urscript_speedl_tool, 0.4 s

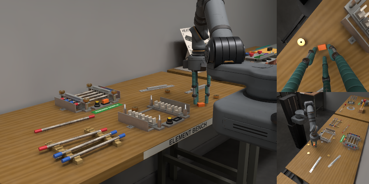R 268 463 1397, 2 99 -11, -73 -6 -68, 45. Base. Camera 487, 0 29 96, 100 1 0

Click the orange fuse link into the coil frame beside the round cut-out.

speedl(in_tool([0.000, 0.000, 0.007, 0.00, 0.00, 0.00]), a=5)
rq_move(165)
set_base([0.000, 0.000, 0.000])
